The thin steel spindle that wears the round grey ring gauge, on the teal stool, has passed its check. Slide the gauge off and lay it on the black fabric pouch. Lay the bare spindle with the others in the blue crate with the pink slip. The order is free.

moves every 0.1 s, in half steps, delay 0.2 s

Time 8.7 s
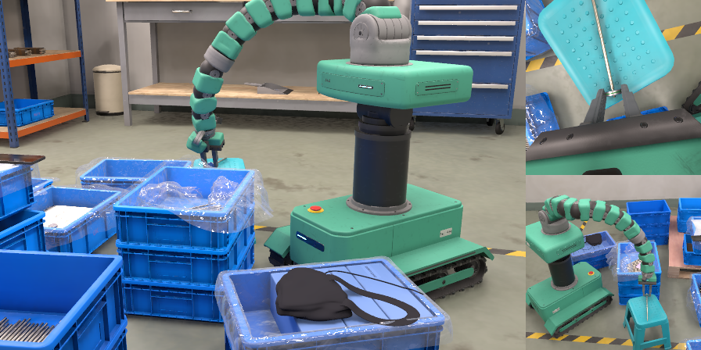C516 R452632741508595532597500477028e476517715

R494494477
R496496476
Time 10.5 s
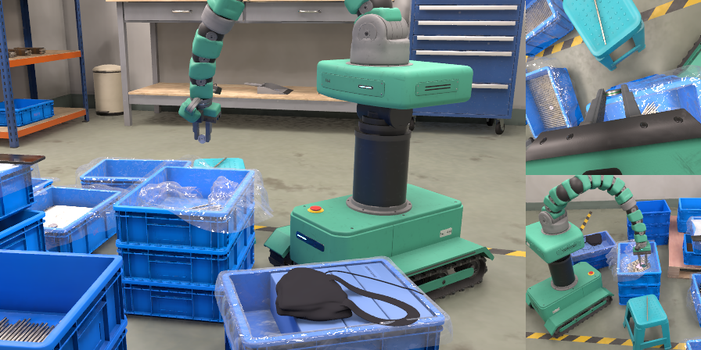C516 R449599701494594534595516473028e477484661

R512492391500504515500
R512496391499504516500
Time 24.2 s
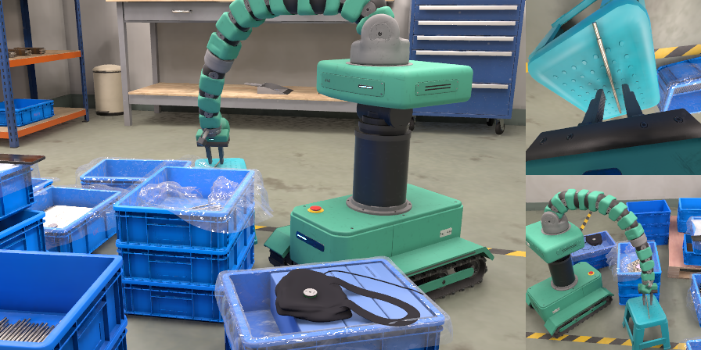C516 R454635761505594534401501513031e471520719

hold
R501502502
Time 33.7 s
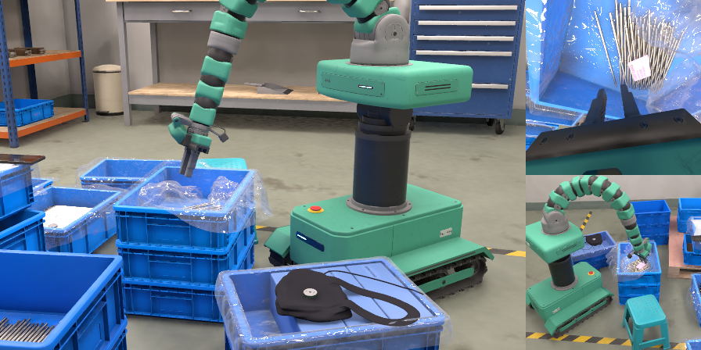C516 R439614670470593481556501417054e477495692

R529412526
R524438520
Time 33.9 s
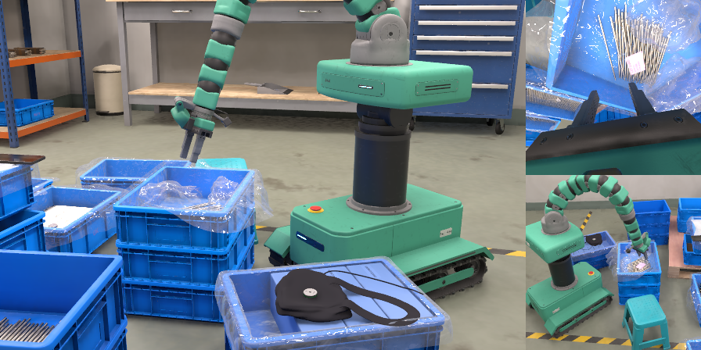C516 R442603673470593481556501417077e480485698

R514470511
R504492505
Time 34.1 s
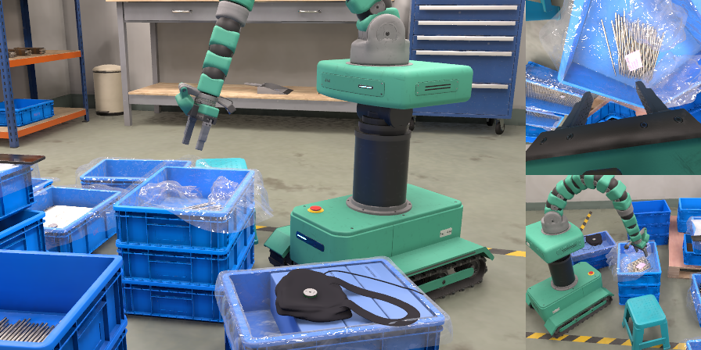C516 R444595675470593481556501417077e483478701

hold
hold
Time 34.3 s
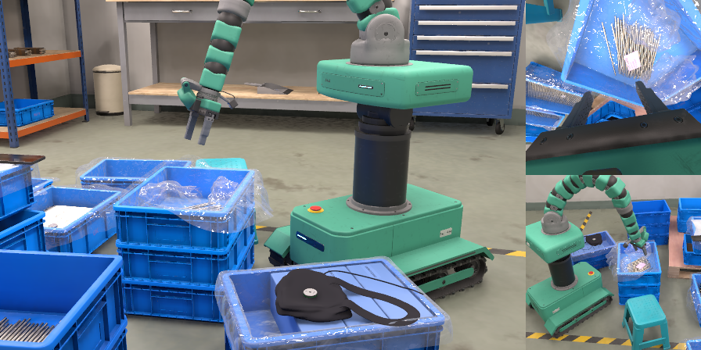C516 R445595675470594481556501417077e482477701

hold
hold
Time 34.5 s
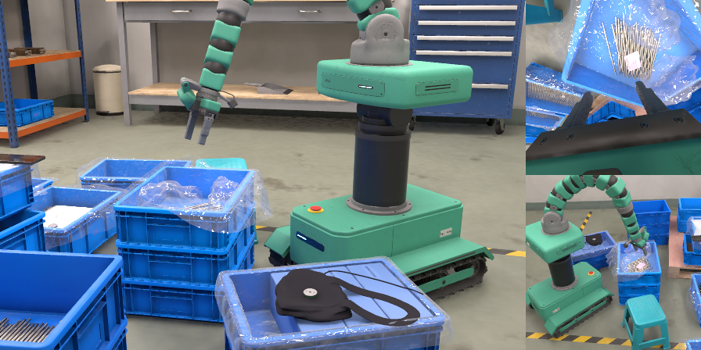C516 R445595675471594481556500417077e482476701

hold
R503498501
hold
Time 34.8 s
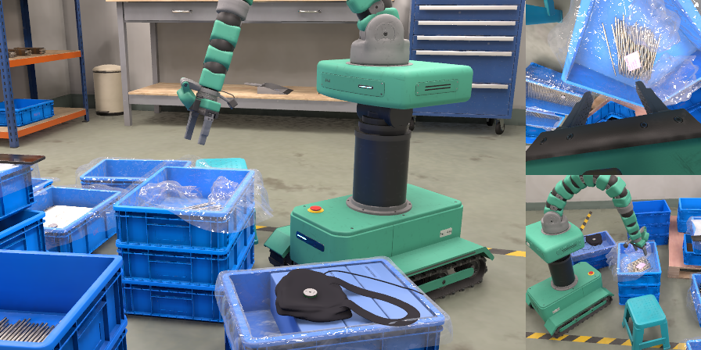C516 R445595675471594480556500417077e482476700

R500498500
hold
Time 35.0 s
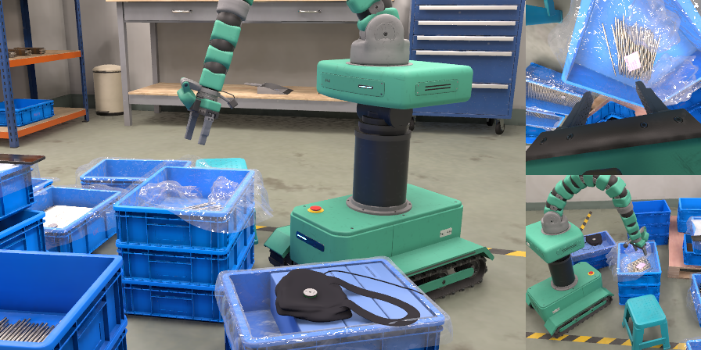C516 R445595675471594480556500417077e482477701

hold
hold
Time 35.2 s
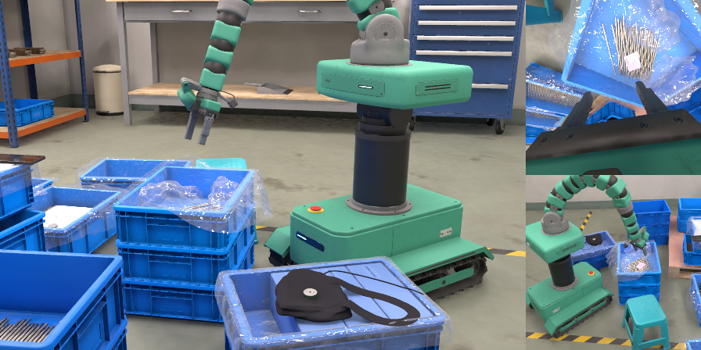C516 R445595675471594480556500417077e482477701

hold
hold
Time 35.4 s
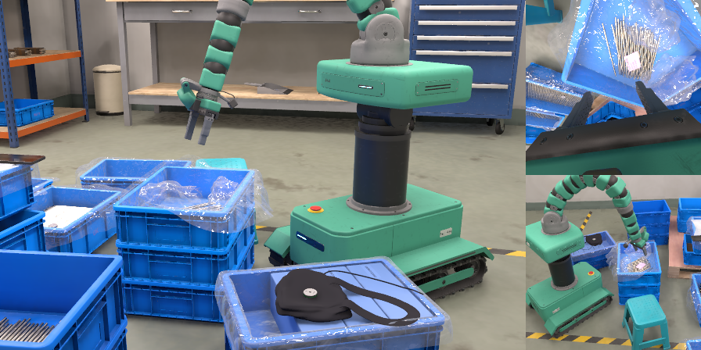C516 R445595675471594480556500417077e482477701

hold
hold
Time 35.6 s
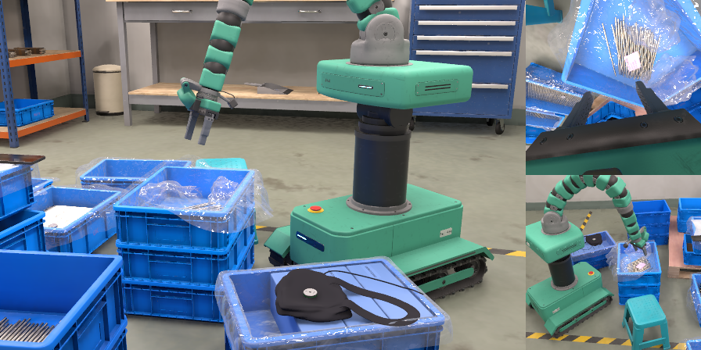C516 R445595675471594480556500417077e482477701

hold
hold
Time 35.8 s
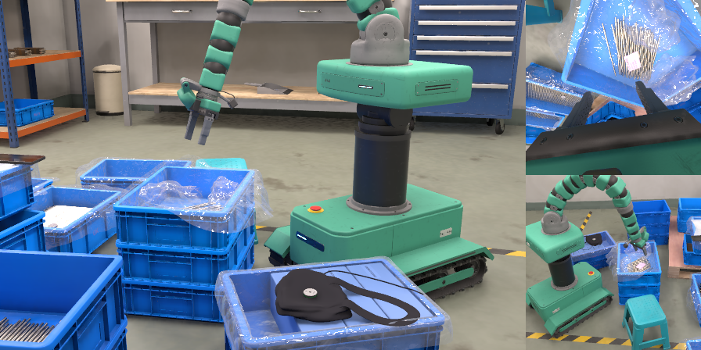C516 R445595675471594480556500417077e482477701

hold
hold
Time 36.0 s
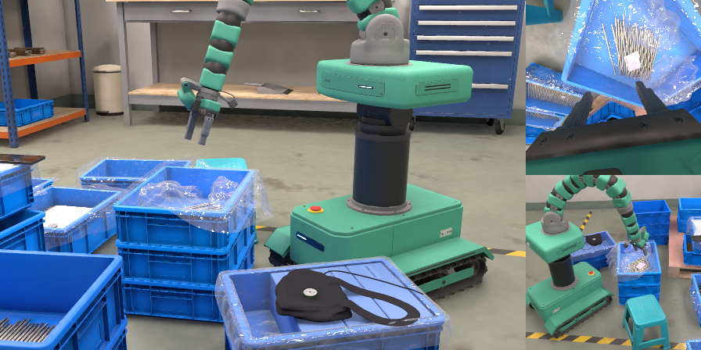C516 R445595675471594480556500417077e482477701

done
